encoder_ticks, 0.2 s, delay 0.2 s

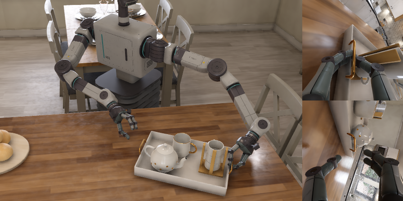R joints 69 -7 -95 80 14 -22 40, 483 402 93, 30 89 -34, -13 39 91, 54, tips 0 -36 145, 12 35 147, -12 35 147. L joints 98 102 -135 49 13 63 -151, 361 881 62, 87 -17 -47, 24 -68 69, 0, tips 0 5 144, 12 -6 146, -12 -19 146. Torso joints 272. Camera 1554 1208 1133, -71 -46 -54, -57 82 4
2832,1970,969,2963,2206,1793,2499,54,0,-36,145,12,35,147,-12,35,147,3166,3212,510,2603,2200,2760,326,0,0,5,144,12,-6,146,-12,-19,146,272

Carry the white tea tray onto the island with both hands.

2829,1970,969,2962,2204,1794,2499,54,0,-36,145,12,35,146,-12,35,146,3144,3209,529,2630,2208,2756,322,0,0,-15,131,12,10,138,-12,3,138,273
